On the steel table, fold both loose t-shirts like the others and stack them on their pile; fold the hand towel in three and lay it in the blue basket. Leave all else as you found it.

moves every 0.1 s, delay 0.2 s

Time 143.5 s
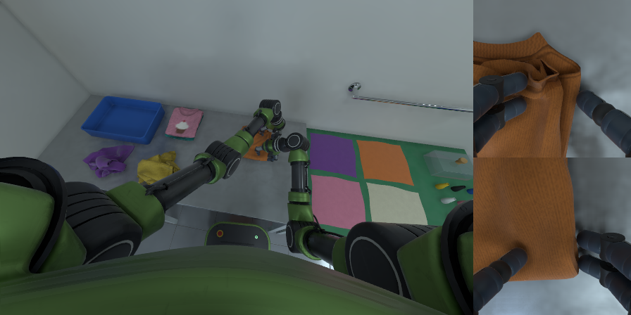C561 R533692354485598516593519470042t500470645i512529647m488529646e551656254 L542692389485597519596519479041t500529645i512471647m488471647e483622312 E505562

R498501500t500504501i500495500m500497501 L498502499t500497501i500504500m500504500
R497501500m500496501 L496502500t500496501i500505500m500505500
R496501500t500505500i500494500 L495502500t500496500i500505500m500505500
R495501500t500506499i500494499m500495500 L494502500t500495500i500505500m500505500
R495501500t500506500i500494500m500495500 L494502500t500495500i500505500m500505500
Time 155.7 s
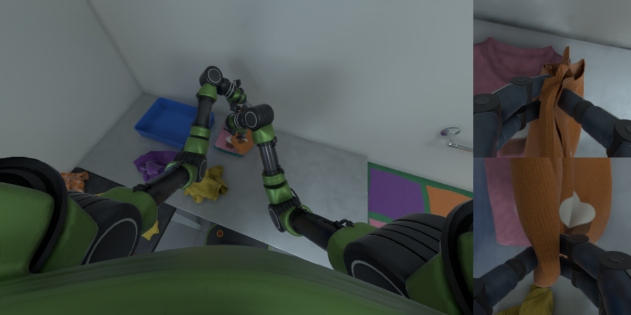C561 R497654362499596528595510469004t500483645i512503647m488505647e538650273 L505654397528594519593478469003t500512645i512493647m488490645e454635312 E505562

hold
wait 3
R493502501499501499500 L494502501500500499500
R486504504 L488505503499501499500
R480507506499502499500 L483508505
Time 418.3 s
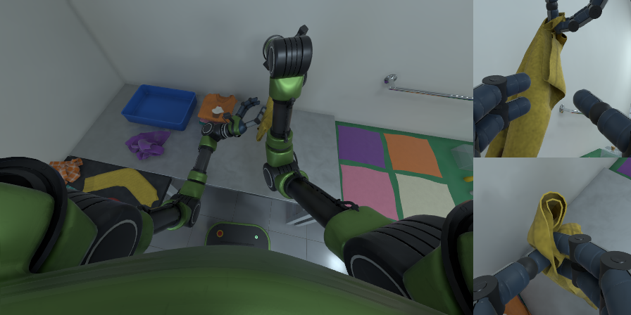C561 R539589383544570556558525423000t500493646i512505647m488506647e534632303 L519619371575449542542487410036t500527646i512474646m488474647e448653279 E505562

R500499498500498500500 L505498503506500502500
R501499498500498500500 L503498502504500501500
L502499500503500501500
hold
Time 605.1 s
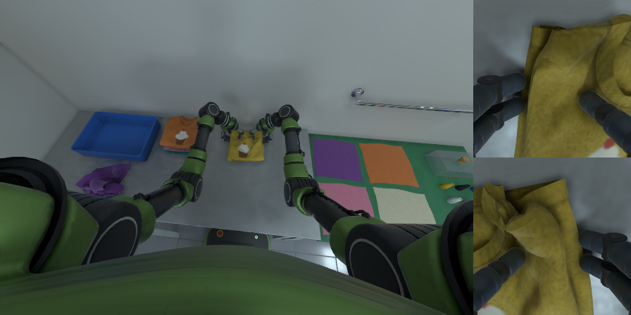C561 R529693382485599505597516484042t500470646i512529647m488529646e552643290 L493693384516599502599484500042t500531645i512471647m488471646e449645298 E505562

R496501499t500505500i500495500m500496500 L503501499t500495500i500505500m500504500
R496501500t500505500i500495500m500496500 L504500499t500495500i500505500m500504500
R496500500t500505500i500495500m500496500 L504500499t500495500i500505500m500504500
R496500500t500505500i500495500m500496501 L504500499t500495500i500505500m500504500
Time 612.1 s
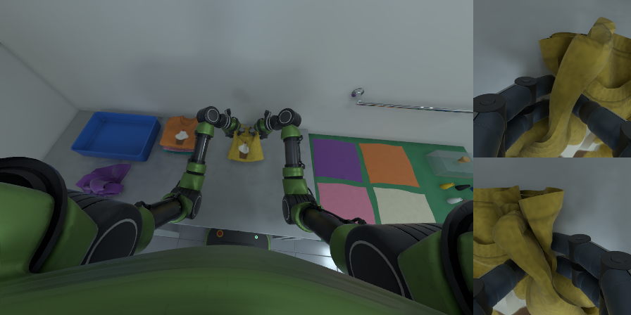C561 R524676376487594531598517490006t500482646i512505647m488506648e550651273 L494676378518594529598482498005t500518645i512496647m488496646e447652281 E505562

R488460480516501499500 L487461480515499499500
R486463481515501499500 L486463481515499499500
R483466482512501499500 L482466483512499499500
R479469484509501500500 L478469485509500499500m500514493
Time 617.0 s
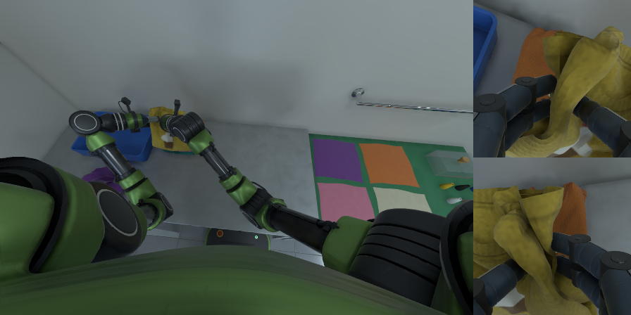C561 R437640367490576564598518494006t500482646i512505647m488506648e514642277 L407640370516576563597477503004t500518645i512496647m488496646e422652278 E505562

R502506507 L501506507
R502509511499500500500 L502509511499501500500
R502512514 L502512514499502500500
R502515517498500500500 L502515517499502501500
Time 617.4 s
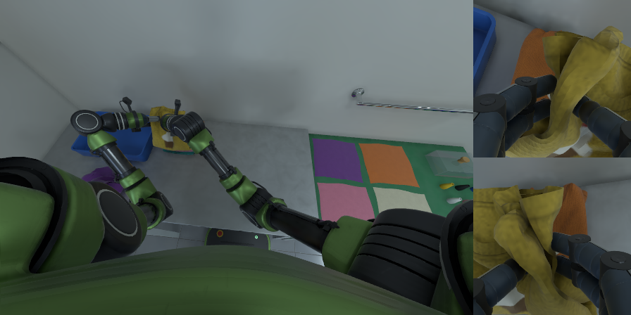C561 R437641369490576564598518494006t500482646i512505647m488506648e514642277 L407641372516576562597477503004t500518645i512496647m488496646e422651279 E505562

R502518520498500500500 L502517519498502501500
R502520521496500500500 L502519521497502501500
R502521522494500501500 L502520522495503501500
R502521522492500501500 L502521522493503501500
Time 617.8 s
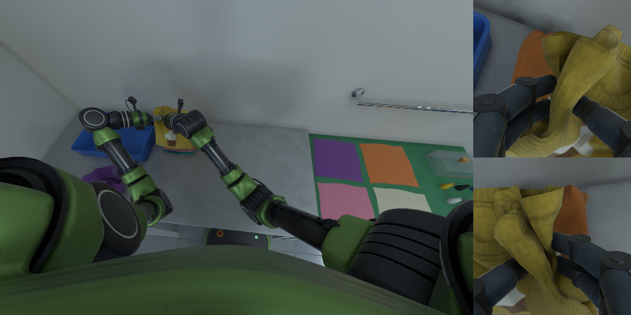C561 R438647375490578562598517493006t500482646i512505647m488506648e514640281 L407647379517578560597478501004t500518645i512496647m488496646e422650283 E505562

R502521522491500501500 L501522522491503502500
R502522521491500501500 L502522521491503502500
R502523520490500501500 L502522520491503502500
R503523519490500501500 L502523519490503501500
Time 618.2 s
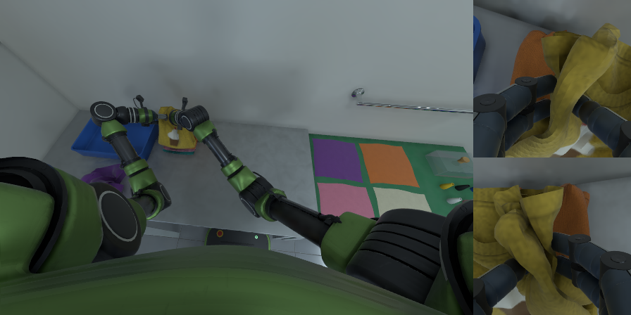C561 R438655383490583555598518492006t500482646i512505647m488506648e513636287 L408655386518583552598479499004t500518645i512496647m488496646e420647290 E505562

R503523518489500501500 L502523518489503501500
R503523517489500501500 L502523517489502500500
R502523515489499501500 L502523514489502501500
R502521511490500501500 L501521511491502501500
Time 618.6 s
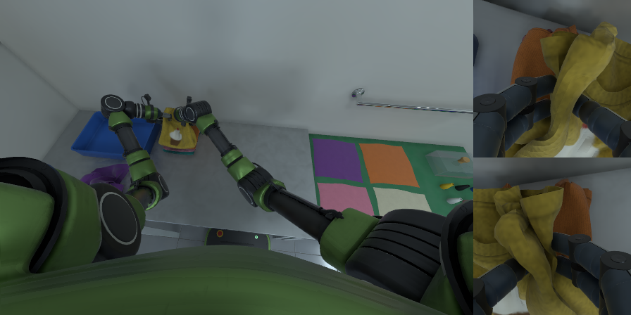C561 R439664390489589544598517489006t500482646i512505647m488506648e512629295 L408664393519589541598480498004t500518645i512496647m488496646e418642298 E505562

R501518508492500501500 L501518508493502501500
R501514504494500501500 L501514505495501501500
R502511503496500501500 L501511503496500501500
R502508501 L501508502
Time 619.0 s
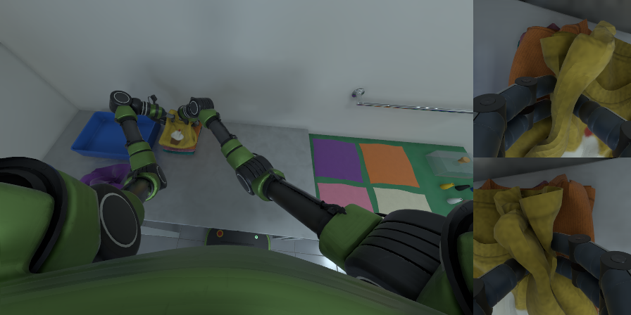C561 R439671393488593534598517488006t500482646i512505647m488506648e511624300 L409671397519593532598481498004t500518645i512496647m488496646e417639302 E505562

R501505500498500501500 L501505501498500500500
hold
hold
hold
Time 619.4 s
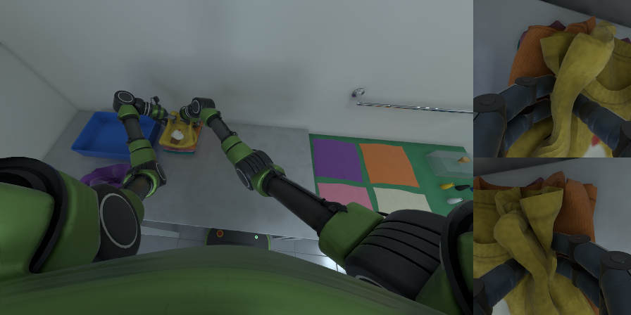C561 R439675395487594530598518487006t500482646i512505647m488506648e510621302 L408675398518594528598481499004t500518645i512496647m488496646e417637305 E505562

R501499499
hold
hold
hold
R501499498
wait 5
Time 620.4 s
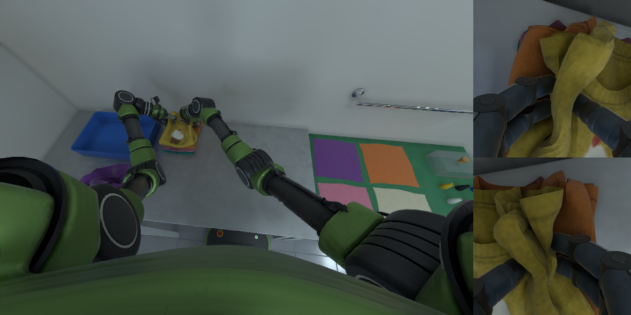C561 R439675395487595530598518487006t500482646i512505647m488506647e510621303 L408675398518594527598481499004t500518645i512496647m488496646e417637305 E505562

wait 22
Ri500485492m500483491 Lt500480491
R502498499t500515494i500493495m500491495 Lt500486494i500509495m500506496
R503498499500500499500t500502498i500508499m500506498 L499498499500500501500t500498498i500492498m500492499
R504497499t500494499i500517499m500516499 L498497499t500507500i500481499m500482500
R505497498499501498500t500491501i500517500m500517500 L496497499499499502500t500509501i500481500m500482501
R507497498t500491501i500514500m500515500 L495497499t500509501i500485500m500486501
R508497498499501498500t500496500i500506500m500506500 L494497500499498502500t500503500i500494500m500494500
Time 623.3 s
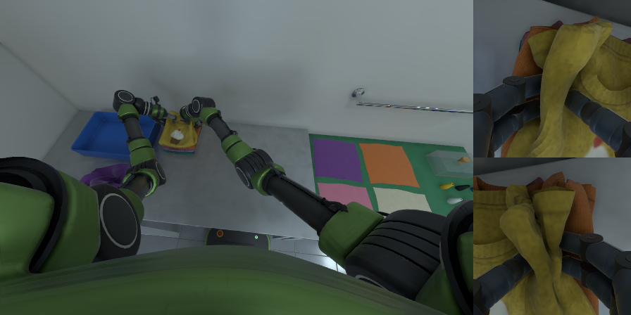C561 R440675395488595529598517487024t500478645i512519646m488519646e511621303 L408674398517595527598482499024t500522645i512481646m488481646e417637305 E505562

R510497498t500499500i500501500m500501500 L493497500i500499500m500499500
R511497498499500498500t500501500 L491497500499498502500
R513498498499500498500 L489497499499498502500
R515498498499501497500 L487498499499498502500
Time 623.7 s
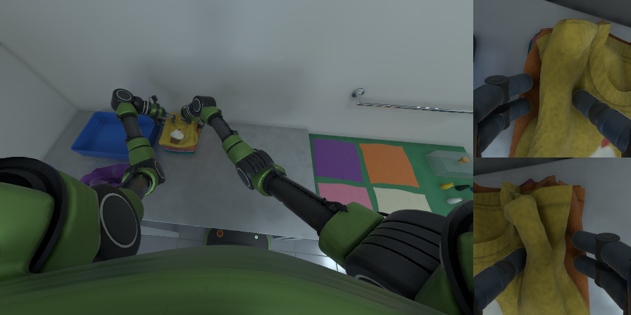C561 R443674394490595528598514486033t500474646i512524646m488525647e512622302 L405674398515595526599484501033t500525645i512476647m488476647e416636306 E505562

R517498498 L486498500499498502500
R517498498499501498500 L485498500500498502500
R516498498499500498500 L485498500500498502500
R514497498500500498500 L487497500500498502500
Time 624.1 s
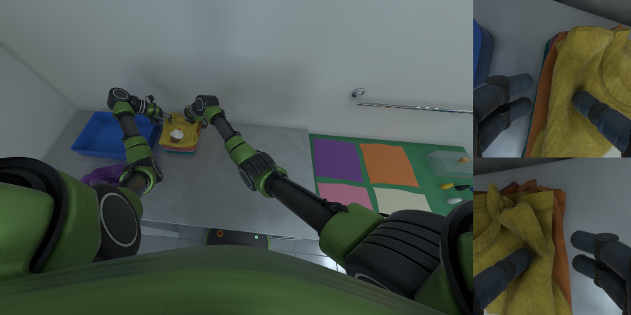C561 R448674394493596527598512485033t500474646i512524646m488524647e514624301 L400674399512596525599486504032t500525645i512476647m488476647e414635307 E505562

R513496497 L489495499500497502500
R511491495502501498500 L491490497502497501500
R509485494503501499500 L493484495503497500500
R507480492504500499500 L495479493504498499500
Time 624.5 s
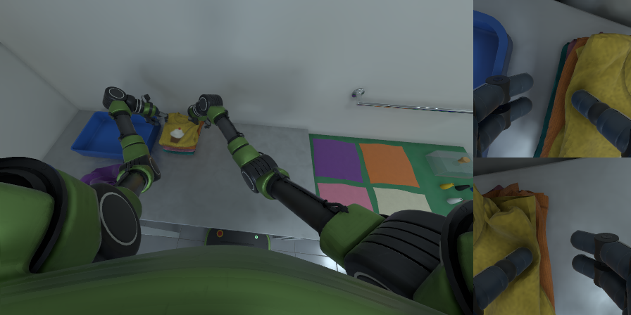C561 R452673393495596528598510484033t500474646i512524646m488524647e516627300 L395672399510596526599488506032t500525645i512476647m488476647e412634307 E505562

R505477491504500500500 L497477492504498499500
R503476491506500500500 L499477491505498499500
R502477490506500499500 L500477490507497499500
R501478490507500499500 L500478490507497499500
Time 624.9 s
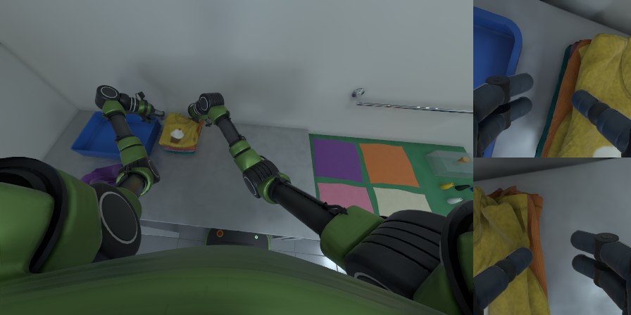C561 R454666391496594533598510485032t500475646i512524646m488524647e517630297 L394665397510594531599487508032t500525645i512476647m488476647e412636305 E505562

R500480490506500499500 L500480490506498499500
R500485492505500500500 L501484492505499499500
R501489494503500500500 L501489494
R501495496502500500500 L501494496
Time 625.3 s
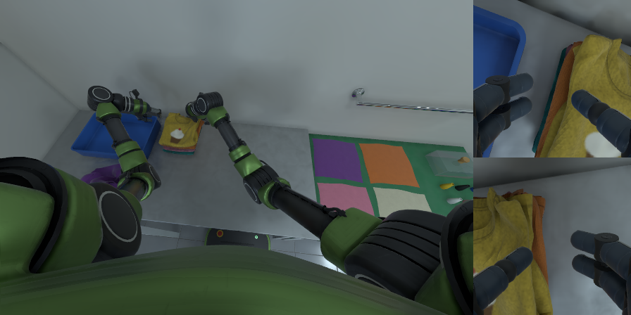C561 R453659388497592539598510486032t500475646i512524646m488524647e517633293 L393659394510592538598485510032t500525645i512476647m488476647e412639301 E505562

hold
hold
hold
hold
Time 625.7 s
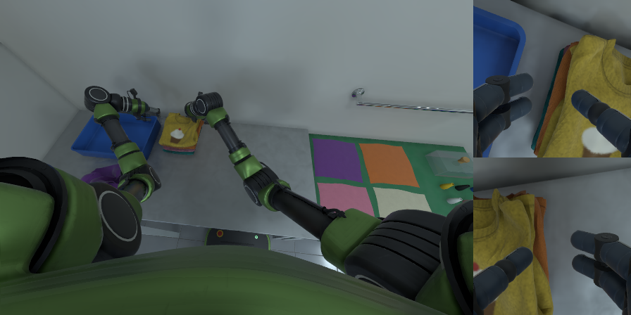C561 R453658388497591541598510486032t500475646i512524646m488524647e517634292 L393657394511591540598484510032t500525645i512476647m488476647e412639300 E505562

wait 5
B497502501
B489507503
B477514506
B466521509
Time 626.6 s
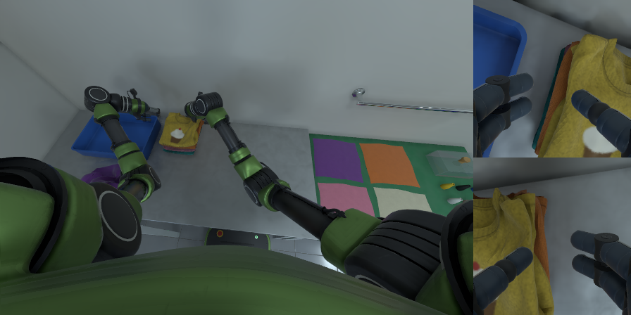C562 R453658387496591541598510486032t500475646i512524646m488524647e516634291 L393658393510591539598485510032t500525645i512476647m488476647e411639299 E505562

B457527511
B450530513
B447532514
B449531513
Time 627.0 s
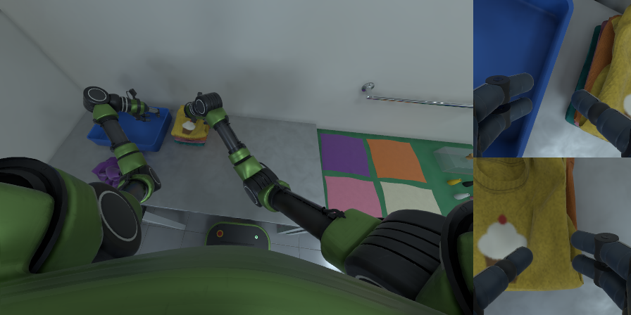C561 R453657387497591541598510486032t500475646i512524646m488524647e517634292 L393657393511591540598484510032t500525645i512476647m488476647e412639299 E505562

B453529512
B459525511
B467520509
R502499500 B478513506
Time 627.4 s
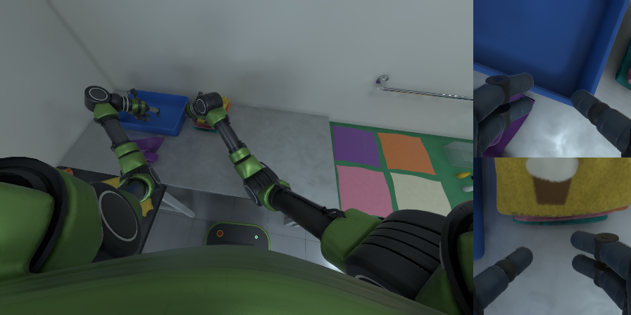C561 R454657388497591541598510486032t500475646i512524646m488524647e518634293 L394657394511591540598484510032t500525645i512476647m488476647e413639301 E505562

hold
hold
hold
hold
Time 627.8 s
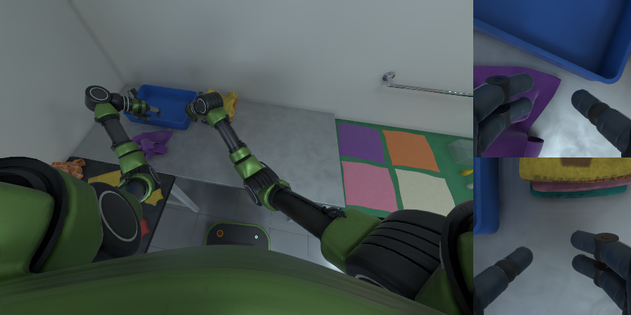C561 R454657388497591541598510486032t500475646i512524646m488524647e519634294 L394657395511591540598484510032t500525645i512476647m488476647e414639302 E505562

hold
hold
hold
hold
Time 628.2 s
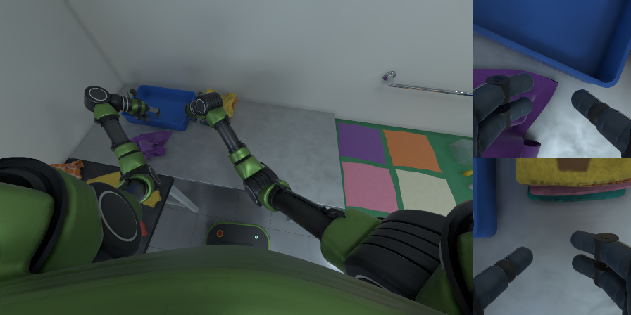C561 R453657387497591541598510486032t500475646i512524646m488524647e517634292 L393657393511591539598484510032t500525645i512476647m488476647e412639300 E505562

hold
hold
hold
hold
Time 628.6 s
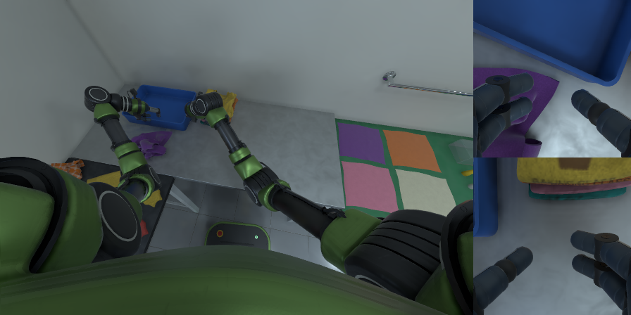C561 R453658388497591541598510486032t500475646i512524646m488524647e517634292 L393657394511591539598484510032t500525645i512476647m488476647e412639300 E505562

L500498497499499500500t500502500i500498500m500498500
L500499495499497500500
L500498491497494500500
L499498487495491499500
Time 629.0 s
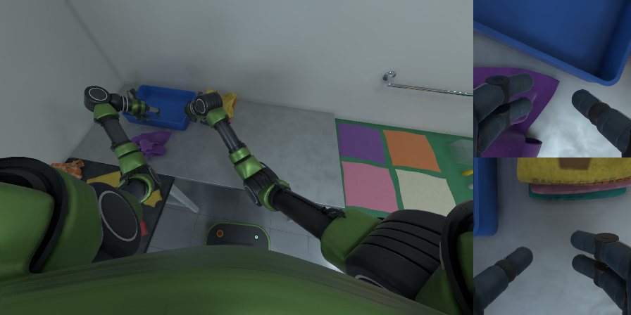C561 R453657388497591541598510486032t500475646i512524646m488524647e517634292 L393657393510591539598484511034t500526645i512475647m488475647e412639300 E505562

L498497482493488499500
L497498478491485499500
R501499499 L496498474490483499500
L496498473489481499500
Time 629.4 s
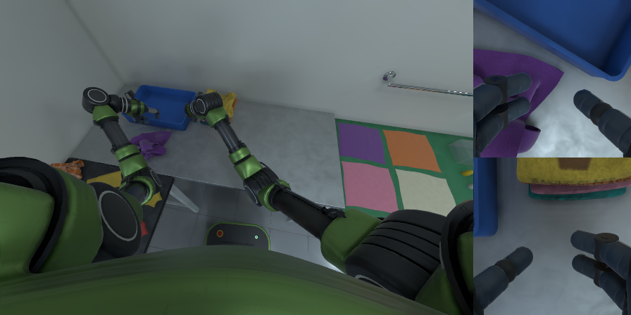C561 R453657387497591541598510486032t500475646i512524646m488524647e517634292 L392657388506594533596485525036t500527645i512474647m488474647e414641297 E505562

L496498472489481498500
L495497473489481498500
L495497472489481498500
L495498472488481499500
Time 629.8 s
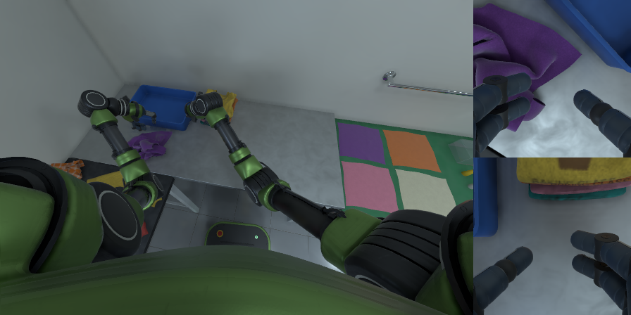C561 R453657388497591541598510486032t500475646i512524646m488524647e517634292 L390657379502598522587488547036t500527645i512474647m488474647e415644293 E505562

L495498473489481499500
L496497475489482499500
L496498478491484499500
L497498481492487499500
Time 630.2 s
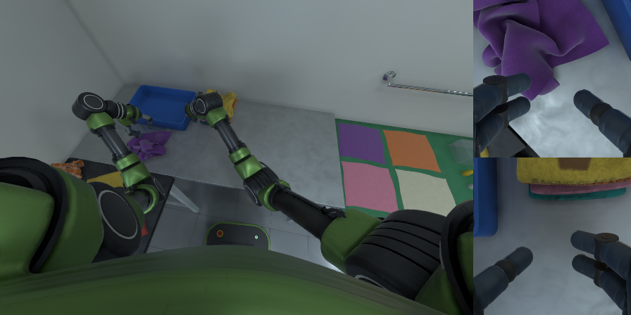C561 R454657388497591541598510486032t500475646i512524646m488524647e517634292 L388656369500600509574494567036t500527645i512474647m488474647e416645290 E505562

L498498486494491500500
L499498491496494500500
L500499495
hold
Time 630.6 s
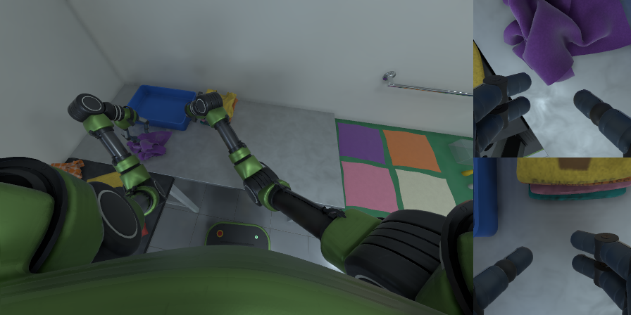C561 R454657388497591541598510486032t500475646i512524646m488524647e517634293 L387656364500600501565500576036t500527645i512474647m488474647e416646289 E505562

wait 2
R503499498 Lt500499500i500501500m500502500
R505498497 L501499500500501500500t500493498i500506498m500506498
R510497496 L502499501500502500500t500498500i500502500m500502500
R515496494500501500500 L502498503501503500500t500492498i500507499m500506499
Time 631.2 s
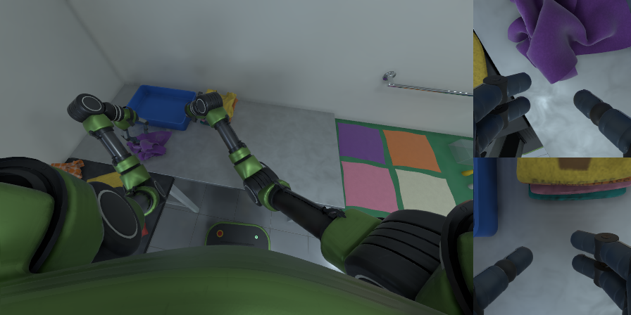C561 R454657388497591541598510486032t500475646i512524646m488524647e517634292 L386656364500600500564500577036t500527645i512474647m488474647e416646289 E505562

R521495493 L503499504501504500500t500501501i500500501m500499501
R526495491500502501500 L503499505501505500500t500496499i500503499m500504499
R531493489 L504500507501506500500t500503502i500498501m500498501
R536493487499502501500 L504500508501507500500t500502501
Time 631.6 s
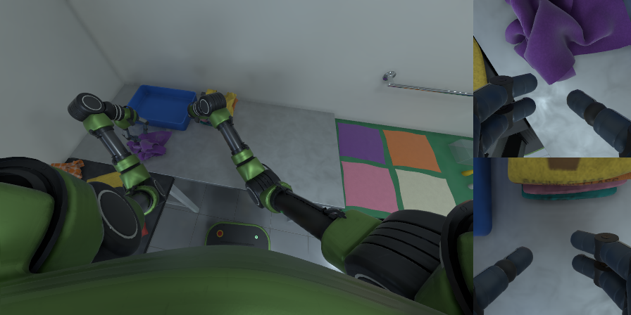C561 R458657386497591541598510485032t500475646i512524646m488524647e520636291 L387656365500600501566500575025t500521644i512479646m488479646e416646290 E505562

R543491486499502501500 L505500509502508500500t500503501
R549491484499503501500 L505501510502509500500m500499500
R555491482499503501500 L505502511502510501500i500499500
R559490481499504501500 L505503512502511501500
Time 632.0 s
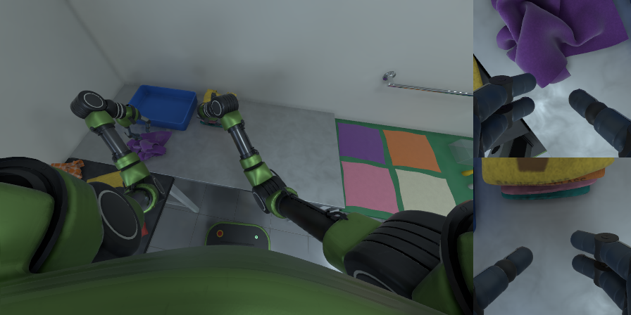C561 R471654381496591541598512483032t500475646i512524646m488524647e528642285 L388657368500600502573498568029t500524645i512478647m488478647e416644292 E505562

R564490481499504501500 L506504513502512501500
R567490481499504501500 L506505514502513500500
R569491482499504500500 L506506514502513500500
R570491483499504500500 L505506513503513500500
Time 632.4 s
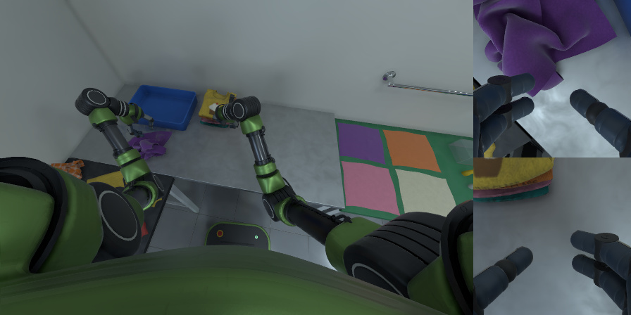C561 R491651375496591540597513478032t500475646i512524646m488524647e537648279 L390658373500600504582498558030t500524645i512477647m488477647e415643295 E505562

R570492484499504501500 L505507512503513500500
R570494485499504501500 L506508512503513500500
R571496487499503501500 L506508512502514501500
R571497489499503501500 L506508511502514501500
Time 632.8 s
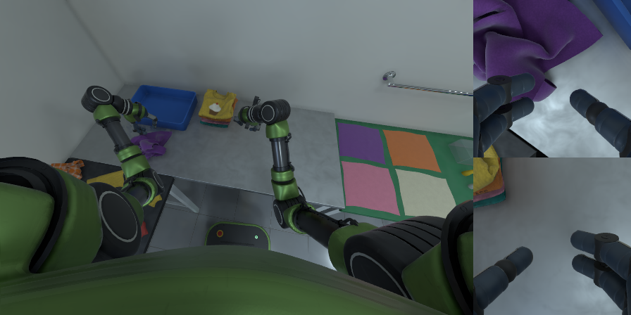C561 R515648369497592540595514474032t500475646i512524646m488524647e546651273 L391661378501600507590496544030t500524645i512477647m488477647e414641298 E505562

R572499491499503501500 L505509511502513501500
R572499492 L505509510502513500500
R572500492499502501500 L505509510502512500500
R571499491 L505510509501511500500
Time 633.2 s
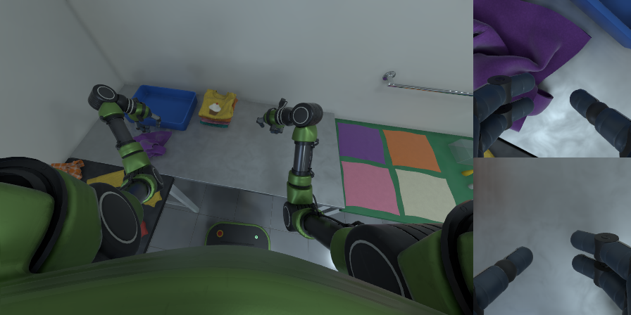C561 R538647365497592539594516471032t500475646i512524646m488524647e553652270 L393664382501600509596496529030t500524645i512477647m488477647e414639301 E505562

R571500491500501501500 L505512509500509501500
R572500492500501501500 L504513509499508501500
R572500492500502501500 L504514509499507501500
R572499492 L504516508499507501500
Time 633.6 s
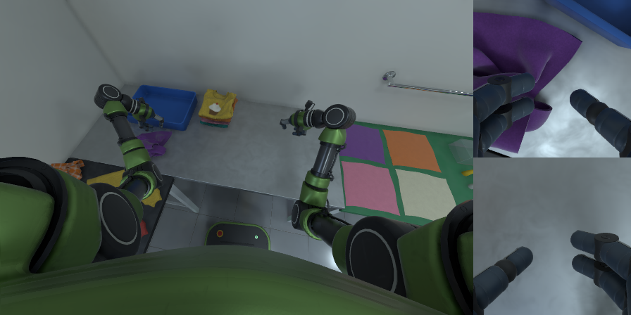C561 R560647362496592539594517470032t500475646i512524646m488524647e559652270 L394668385502600509598496518030t500524645i512477647m488477647e414638303 E505562

R569499492500502501500 L504517507499507501500
R567499492 L504518507499507501500
R562500492500501501500 L503517506499506501500
R558499493 L503517505499506501500
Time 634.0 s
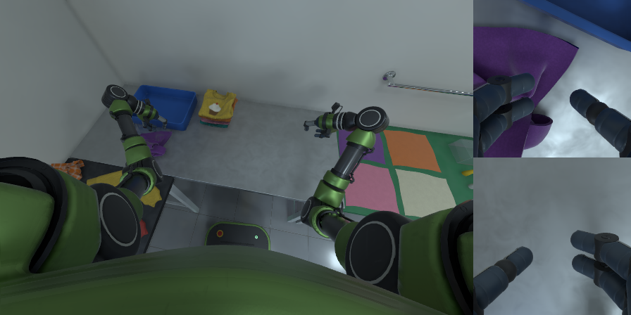C561 R587647359495592539593519468032t500475646i512524646m488524647e571649272 L396674389502600508600497508030t500524645i512477647m488477647e414635307 E505562

R551499493500501500500 L503515504499505501500
R545499494500501500500 L502514503500505501500
R539499495 L502512503500504500500
R533500495500501501500 L502510502500503500500
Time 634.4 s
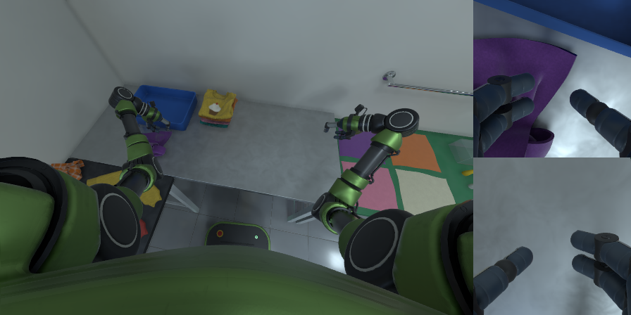C561 R606647356494592539592520467032t500475646i512524646m488524647e579646274 L396680391501600506600499502030t500524645i512477647m488477647e414633309 E505562

R527499496 L501508502500503500500
R522500497 L501506501
R515499498 L500504500
R510499498 L500503500500501500500
